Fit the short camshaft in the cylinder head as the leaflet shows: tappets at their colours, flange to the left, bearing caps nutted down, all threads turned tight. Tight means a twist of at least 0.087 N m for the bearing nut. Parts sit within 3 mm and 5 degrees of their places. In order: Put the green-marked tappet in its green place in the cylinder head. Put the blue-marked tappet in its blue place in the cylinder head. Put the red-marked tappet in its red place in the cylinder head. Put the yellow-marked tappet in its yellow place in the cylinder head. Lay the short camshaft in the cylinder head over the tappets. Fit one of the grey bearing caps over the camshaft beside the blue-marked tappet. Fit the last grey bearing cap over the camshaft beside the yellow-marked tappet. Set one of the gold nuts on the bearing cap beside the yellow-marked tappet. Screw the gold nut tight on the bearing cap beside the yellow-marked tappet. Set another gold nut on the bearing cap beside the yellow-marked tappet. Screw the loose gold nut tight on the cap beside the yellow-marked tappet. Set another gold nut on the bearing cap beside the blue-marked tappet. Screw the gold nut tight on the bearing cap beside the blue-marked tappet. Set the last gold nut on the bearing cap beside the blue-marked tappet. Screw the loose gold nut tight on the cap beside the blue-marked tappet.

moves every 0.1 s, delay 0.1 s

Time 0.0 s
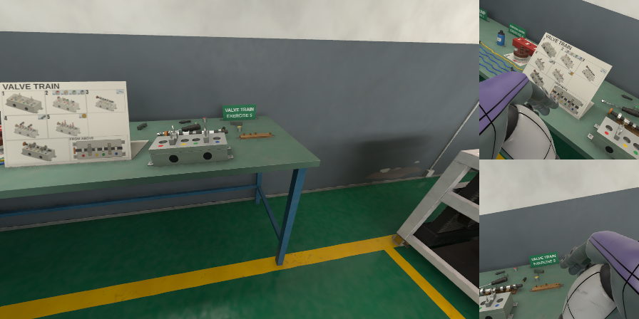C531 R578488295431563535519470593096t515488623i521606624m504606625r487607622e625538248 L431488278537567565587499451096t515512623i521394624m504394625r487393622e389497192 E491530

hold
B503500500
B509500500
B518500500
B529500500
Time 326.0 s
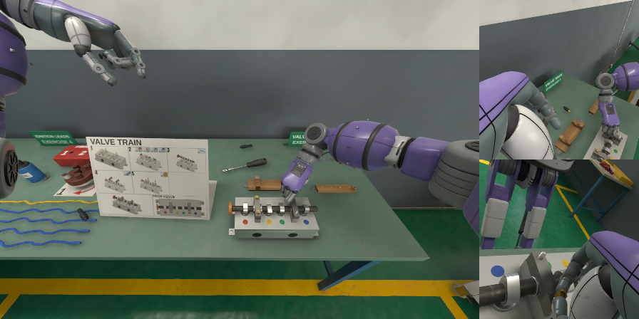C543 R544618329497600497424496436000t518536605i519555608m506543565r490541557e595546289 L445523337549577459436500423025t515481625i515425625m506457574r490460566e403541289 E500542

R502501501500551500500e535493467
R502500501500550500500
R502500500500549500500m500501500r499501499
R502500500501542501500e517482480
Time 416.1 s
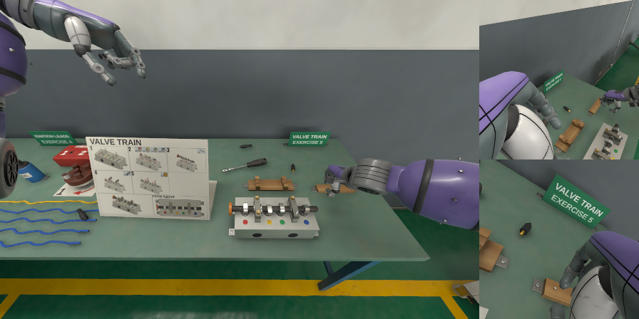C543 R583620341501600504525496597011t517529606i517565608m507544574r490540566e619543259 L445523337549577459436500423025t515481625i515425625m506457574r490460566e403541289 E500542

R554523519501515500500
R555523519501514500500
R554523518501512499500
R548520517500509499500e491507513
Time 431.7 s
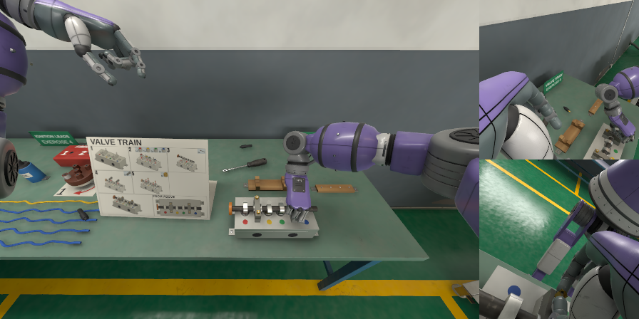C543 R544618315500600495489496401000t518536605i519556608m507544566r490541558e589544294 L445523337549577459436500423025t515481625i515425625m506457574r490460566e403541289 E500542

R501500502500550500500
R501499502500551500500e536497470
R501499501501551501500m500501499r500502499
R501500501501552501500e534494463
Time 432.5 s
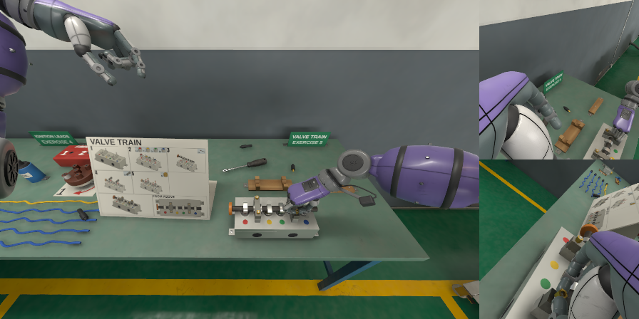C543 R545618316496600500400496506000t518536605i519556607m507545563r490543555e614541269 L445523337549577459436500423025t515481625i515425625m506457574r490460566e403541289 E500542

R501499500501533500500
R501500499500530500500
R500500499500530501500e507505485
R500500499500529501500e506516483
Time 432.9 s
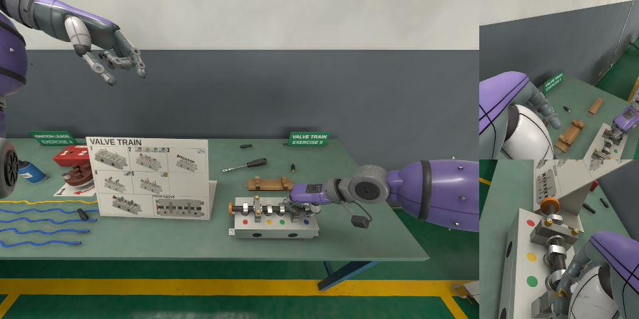C543 R546618316497600502414496551000t518536605i519555607m507545563r490543555e619538262 L445523337549577459436500423025t515481625i515425625m506457574r490460566e403541289 E500542

R501500499500529500500
R501500499500533499500
R500500499500538499500
R500500499501544500500
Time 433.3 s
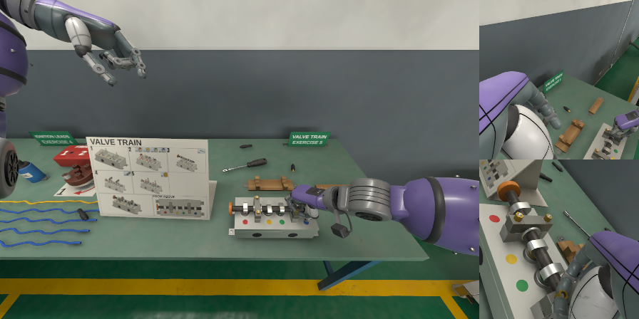C543 R546618316498600503444497583000t517536605i519555607m507545563r490543555e620544257 L445523337549577459436500423025t515481625i515425625m506457574r490460566e403541289 E500542

R501500499501547500500
R500499499501549500500
R500500499500549499500e474526535
R499500499500545499500
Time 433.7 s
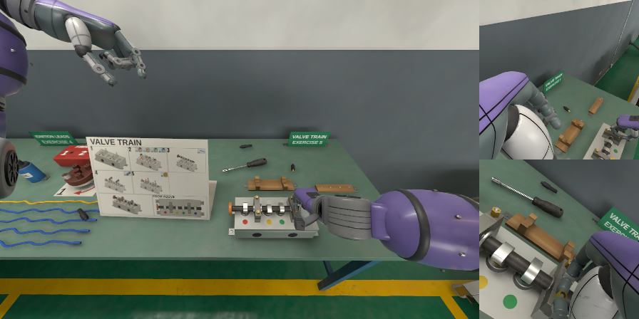C543 R546618315500600505507495600000t517536605i519555607m507545563r490543555e616553262 L445523337549577459436500423025t515481625i515425625m506457574r490460566e403541289 E500542

R499499499500536499500
R499499499500526499500
R500499499499513499500
hold
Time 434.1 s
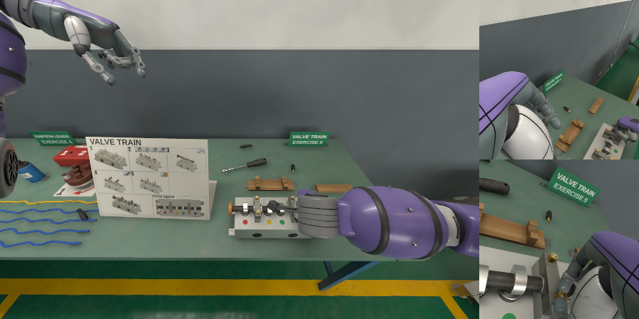C543 R546618315501600505550495587000t517535606i519555607m507545563r490543555e606561272 L445523337548577459436500423025t515481625i515425625m506457574r490460566e403541289 E500542

hold
R499500500500498499500i501493497
R499500500500495499500t501504499i501497499
R499499500500488500500t500499500i500500499
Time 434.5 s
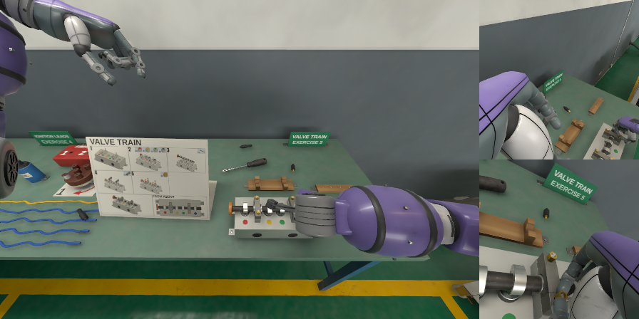C543 R546618315502600504549495587000t517535606i519555608m507545563r490543555e605562273 L445523337549577459436500423025t515481625i515425625m506457574r490460566e403541289 E500542

R500499500500480500500i500501499e515486488
R500500501500469500500t500498499i500501499
R500499501499460500500t500498500i500502500
R500499501499454500500t500496500i499503500
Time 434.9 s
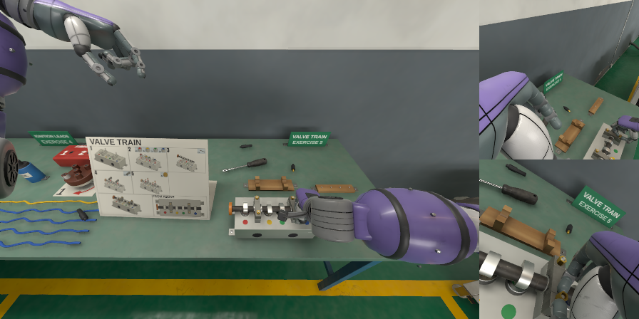C543 R546618315501600505518495598003t517533606i519557607m507545563r490543555e611557268 L445523337549577459436500423025t515481625i515425625m506457574r490460566e403541289 E500542

R501500501500451501500t500494502i499507500m500499505r500498504
R501501500500453501500t500496500m500499506r500497506e516475477
R500500500500456501500t501500500m500501507r500497507
R499499501500460501500i500501500m500500506r500499506
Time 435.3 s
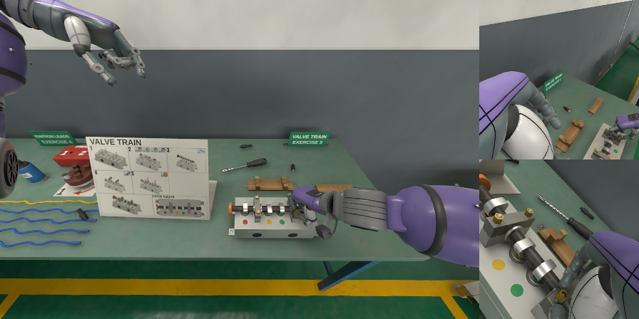C543 R546618315499600504454496589011t517528606i518564608m507544567r490541560e620547257 L445523337549577459436500423025t515481625i515425625m506457574r490460566e403541289 E500542

R500500502500465501500t500502500m500500505r500500504e500483506
R500500502500469501500m500499504r500500503
R500500502500470500500
R500500501500469500500
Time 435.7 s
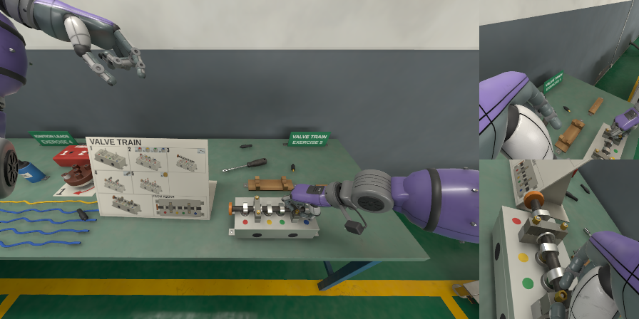C543 R545618316497600503418496556009t517530606i518564608m507544574r490540565e620540258 L445523337549577459436500423025t515481625i515425625m506457574r490460566e403541289 E500542

R499500500499469500500
R498500499499467500500
R497500499500460501500e486506523
R498499500500454501500
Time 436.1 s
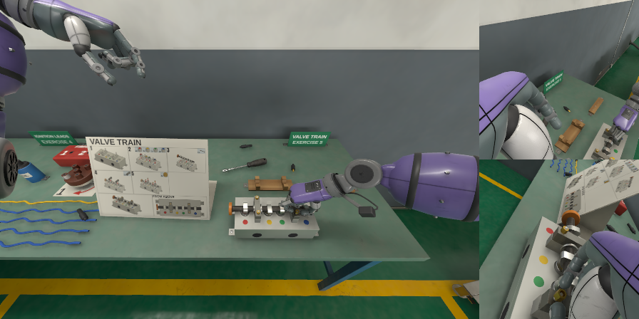C543 R545618316496600500401496515009t517530606i518564608m507543574r490540566e617540264 L445523337549577459436500423025t515481625i515425625m506457574r490460566e403541289 E500542

R498499500500450501500
R498501499499450500500e471507537
R498500499500450500500
R499499499500449500500
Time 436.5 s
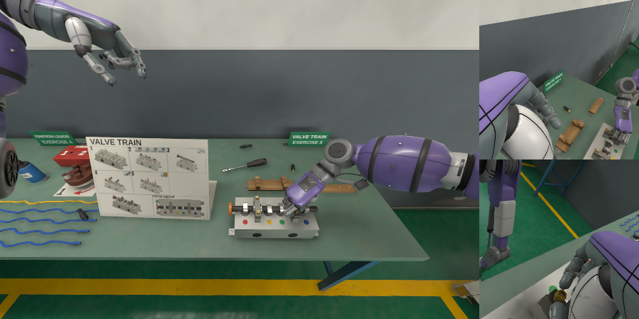C543 R545618315495600498410495456009t517530606i518564608m507543574r490540566e608544277 L445523337548577459436500423025t515481625i515425625m506457574r490460566e403541289 E500542

R500500499500449499500e464500532
R500500499500450499500
R500500499501450499500
R500501499501449499500e469497521
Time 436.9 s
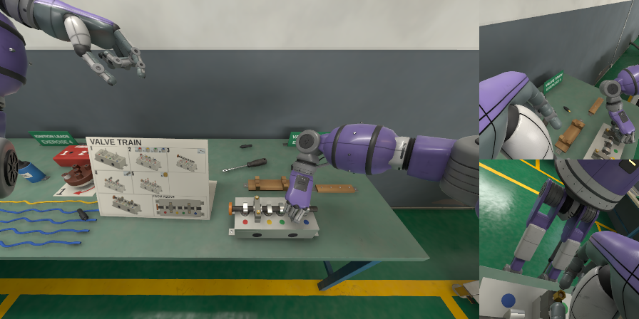C543 R544617315498600495468495405009t517530606i518564608m507543574r490540566e595544290 L445523337548577459436500423025t515481625i515425625m506457574r490460566e403541289 E500542

R500501499500451499500
R501501499500455499500
R501501499500464500500e484494508
R501501500500475500500
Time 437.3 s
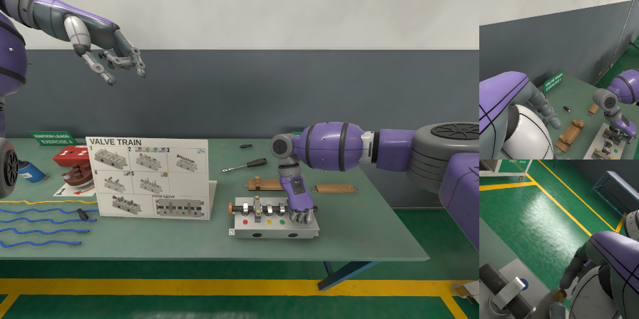C543 R545618314502600495534495406009t517530606i518564608m507543574r490540566e584543297 L445523337549577459436500423025t515481625i515425625m506457574r490460566e403541289 E500542

R500500500500486500500
hold
hold
hold
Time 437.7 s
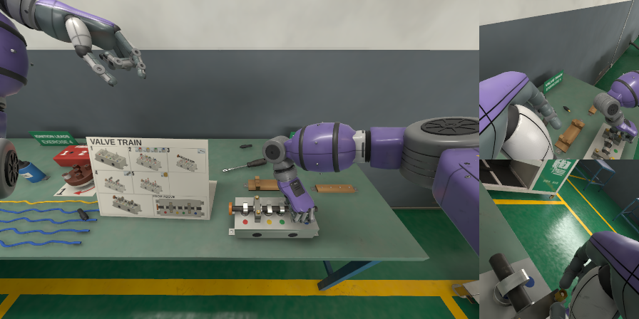C543 R545618314502600495550495413009t517530606i518564608m507543574r490540566e581542298 L445523337549577459436500423025t515481625i515425625m506457574r490460566e403541289 E500542

Rt500503500i500497500
Rt500504500i500495500
Rt500504500
Ri500495500
Rt500502500i500495500
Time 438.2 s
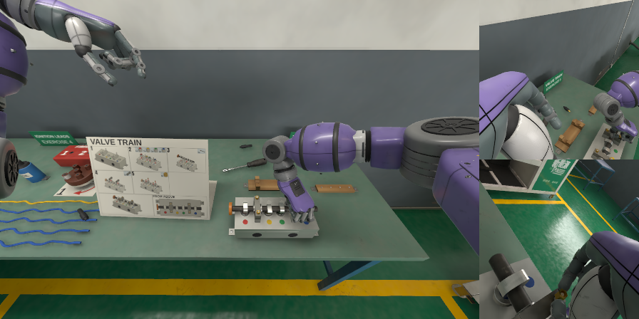C543 R545618314502600495549495413003t517534606i518560608m507543574r490540566e581542298 L445523337549577459436500423025t515481625i515425625m506457574r490460566e403541289 E500542

Ri501495500
Rt500502500i500500499
Rt500499499i500498499
Rt501503497i501495497m500500498r500500498
Rt501506496i502491496m500500497r500500497
R500500500500502500500t501508496i502491495m500500497
R500500501501510500500i502491495m500500497r500500497
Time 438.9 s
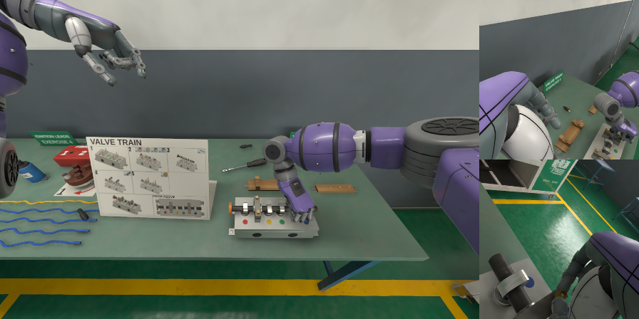C543 R545618314502600495549495413000t518536605i519556608m507543572r490540564e581542298 L445523337549577459436500423025t515481625i515425625m506457574r490460566e403541289 E500542

R500500502501520500500t501508497m500500497r500500497
R500500502500532500500m500500497
R499500502500542500500i500491495m500500497r500500497e518504491
R500500502500548500500m500500497
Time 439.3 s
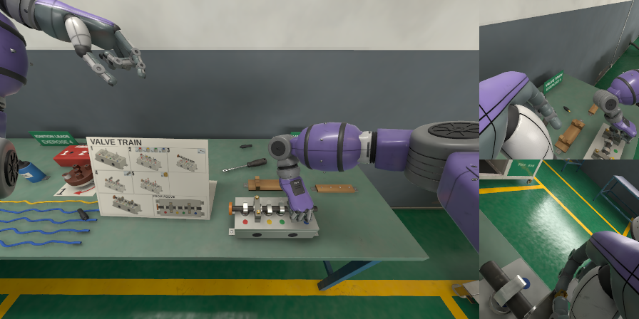C543 R545618315501600496526496404000t517537605i521556608m507544569r490540561e584543297 L445523337549577459436500423025t515481625i515425625m506457574r490460566e403541289 E500542

R500500502500550500500m500500497r500501497
R500499502500551500500e532501477
R500500502500551500500m500501497
R501500502500551500500r500501499e534497470
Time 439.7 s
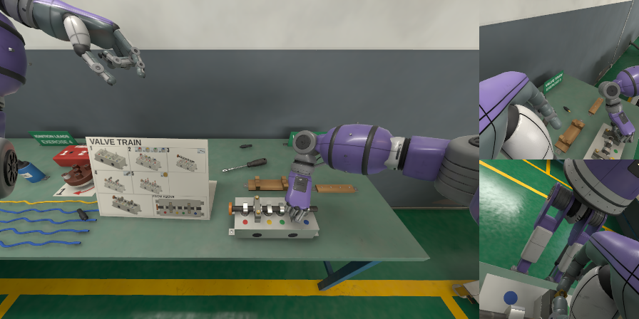C543 R544618315499600496459496409000t517536606i519556607m507544565r490541557e595545290 L445523337549577459436500423025t515481625i515425625m506457574r490460566e403541289 E500542

R501500501500551501500
R501499501500551501500
R501500501500551501500r499501499e531493464
R502500501500551500500
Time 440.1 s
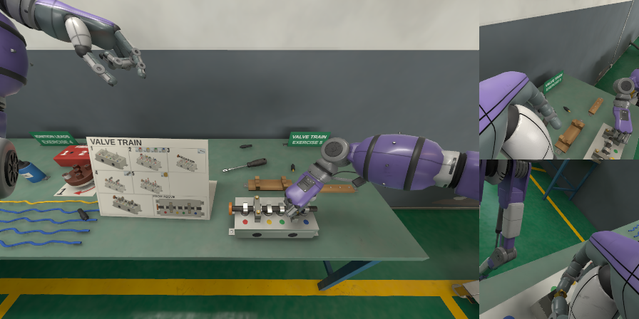C543 R545618316497600498409496458000t518536606i519556607m507545563r490542557e608544277 L445523337549577459436500423025t515481625i515425625m506457574r490460566e403541289 E500542

R502500501501548500500
R501500500501542500500
R501500500500534500500
R501500500500531501500
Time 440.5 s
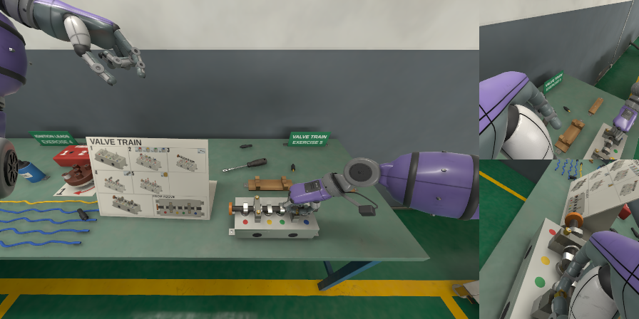C543 R545618316497600501403496523000t518536606i519556607m507545563r489543556e617540264 L445523337549577459436500423025t515481625i515425625m506457574r490460566e403541289 E500542

R500500499500530501500
R500500499500530500500e506512484
R500500499500530500500
R501500499500534500500
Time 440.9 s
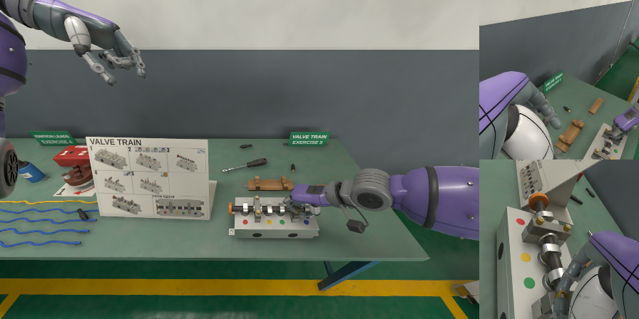C543 R545618315497600503421496561000t517536606i519555607m507545563r489543556e620540259 L445523337549577459436500423025t515481625i515425625m506457574r490460566e403541289 E500542

R501500499500539499500
R501500500500544499500
R501500500501548500500
R500500499501550500500
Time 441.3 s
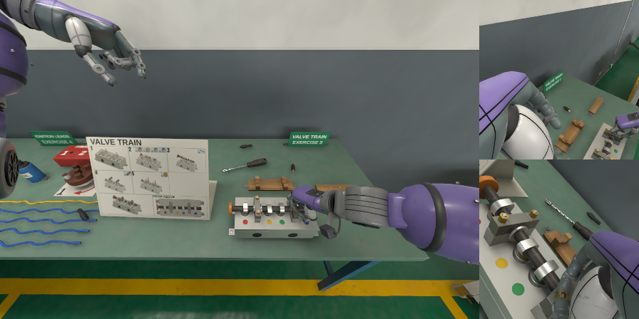C543 R546618315499600503462496592000t517536606i519555607m507545563r489543556e620547257 L445523337549577459436500423025t515481625i515425625m506457574r490460566e403541289 E500542

R500500499501549499500
R500500499500545499500e471526534
R500499499500537499500
R500499499500527498500
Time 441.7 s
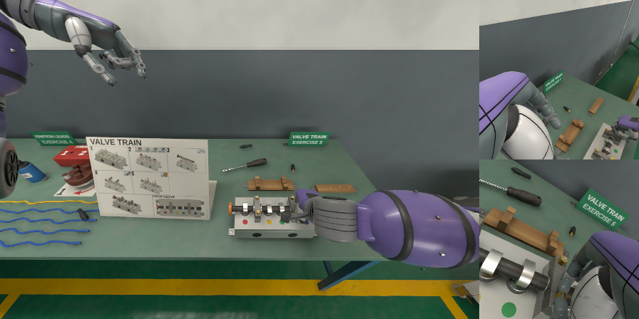C543 R546618315500600505528495596000t517536606i519555607m507545563r489543556e611558268 L445523337548577459436500423025t515481625i515425625m506457574r490460566e403541289 E500542

R500500499499515498500
R500500500499505499500
hold
hold
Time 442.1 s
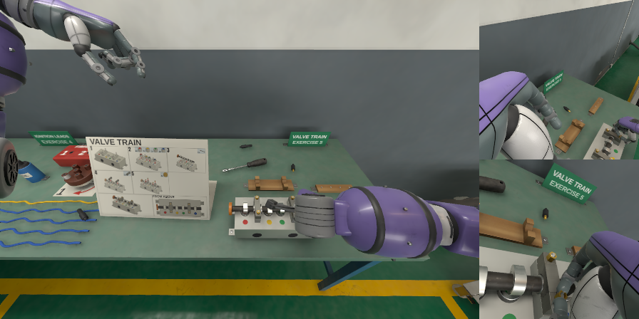C543 R546618315502600504551495586000t517536606i519555608m507545563r489543556e605562273 L445523337549577459436500423025t515481625i515425625m506457574r490460566e403541289 E500542

R500500500500498499500t502506497i501494497
R500500500500495500500t500502499i500498499
R500499500500488500500t500499500i500501500
R500499501499480500500t500499500i500501500
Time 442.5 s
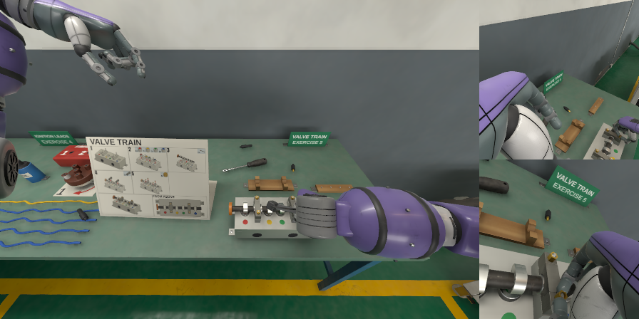C543 R546618315502600505547495588000t517535606i519556608m507545563r489543556e606562272 L445523337549577459436500423025t515481625i515425625m506457574r490460566e403541289 E500542

R500499501499469500500t500498500i500502499e522479480
R500500501500461500500t500497500i500502499
R500500501500454501500t500494500i499507499m500499502r500499502
R501500501500451501500t500494500i499506500m500499506r500499505
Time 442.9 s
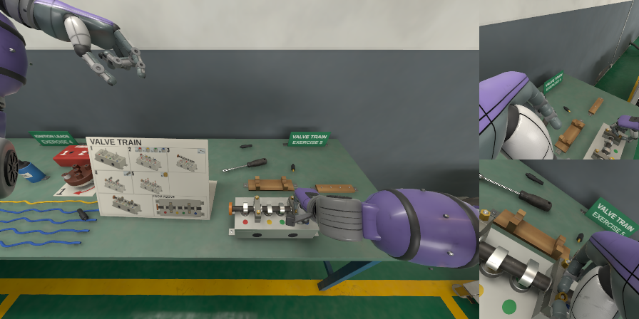C543 R546618315501600504510495599003t517533606i518558607m507545563r489543556e614555265 L445523337549577459436500423025t515481625i515425625m506457574r490460566e403541289 E500542

R501500501500452501500t500498500m500498507r501497506
R500500500500455501500m500499507r501498506e508477490
R499500501500460501500t500502500m500500505r501499505
R500499502500465501500m500501504
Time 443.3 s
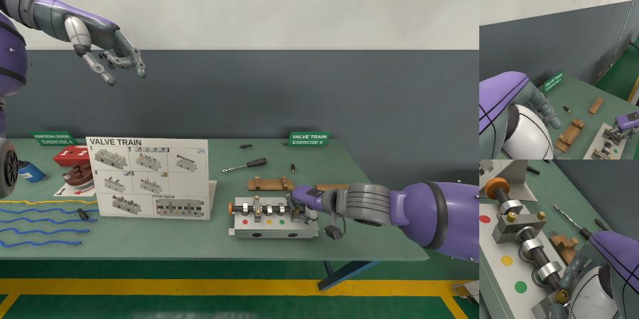C543 R546618315498600504442496581009t517529606i518564607m507542571r490540563e620546256 L445523337549577459436500423025t515481625i515425625m506457574r490460566e403541289 E500542

R500500501499468501500r500501502
R499500501500469500500
R499500501500469500500
R499500500500468500500r500500501e492498517
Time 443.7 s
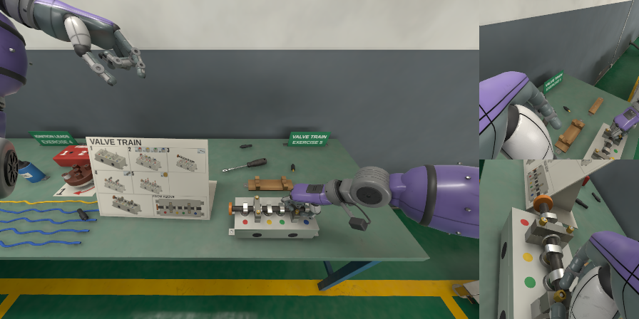C543 R545618316497600502412496547009t517530606i518564607m507543574r490541565e620541259 L445523337549577459436500423025t515481625i515425625m506457574r490460566e403541289 E500542

R498499500500465501500
R498499500500458500500
R498500499499452500500
R498500499499450501500e474507536
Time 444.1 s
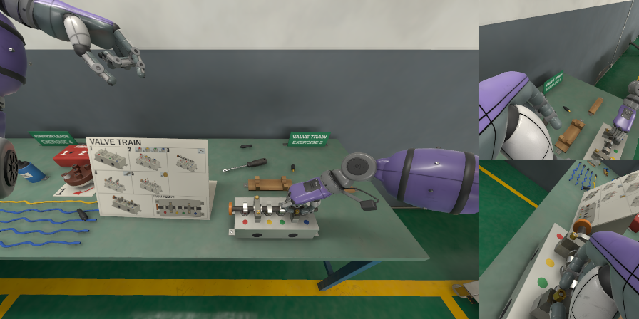C543 R545617316496600500400496496009t517530606i518564607m507543574r490540566e616541267 L445523337548577459436500423025t515481625i515425625m506457574r490460566e403541289 E500542

R498500499500450501500
R498499500500450500500
R499501499500449499500e465503535
R499501499500449499500
